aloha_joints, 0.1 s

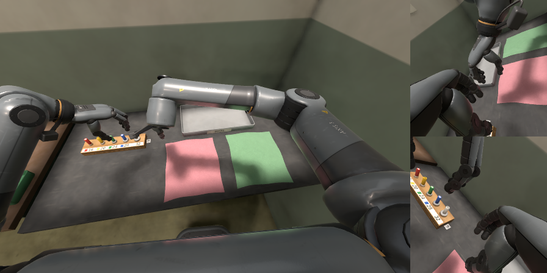R joints 75 26 -67 95 -138 71 -119, 510 153 1000, 9 4 -100, 90 42 10, 46, tips 17 15 123, 26 78 125, 6 78 125, -15 78 121. L joints -1 55 15 133 81 -82 -14, 463 279 1058, 5 -6 -100, -66 75 -8, 47, tips 17 -15 124, 26 -78 125, 6 -78 125, -15 -78 121. Torso joints 699. Base. Camera 124 -6 1446, 60 -5 -80, -8 -100 0
[-0.013, 0.952, 0.254, 2.318, 1.414, -1.436, -0.243, 0.48, 0.017, -0.015, 0.124, 0.026, -0.078, 0.125, 0.006, -0.078, 0.125, -0.015, -0.078, 0.121, 1.313, 0.462, -1.177, 1.665, -2.400, 1.243, -2.070, 0.48, 0.017, 0.015, 0.123, 0.026, 0.078, 0.125, 0.006, 0.078, 0.125, -0.015, 0.078, 0.121, 0.699, 0.000, 0.000, 0.000]

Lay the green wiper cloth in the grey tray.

[0.013, 0.940, 0.072, 2.397, 1.203, -1.344, -0.046, 0.49, 0.016, -0.015, 0.123, 0.026, -0.078, 0.125, 0.006, -0.079, 0.125, -0.015, -0.078, 0.121, 1.258, 0.617, -1.191, 1.810, -2.402, 1.235, -2.028, 0.48, 0.017, 0.015, 0.123, 0.026, 0.078, 0.125, 0.006, 0.077, 0.125, -0.016, 0.078, 0.121, 0.699, 0.000, 0.000, 0.000]
